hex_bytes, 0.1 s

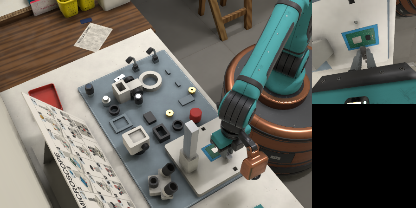R 199 1125 644, 0 100 0, 86 1 52, 15. Camera 1183, -1 80 59, 100 2 0

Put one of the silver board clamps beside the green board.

7FF7FE820800800800FF9
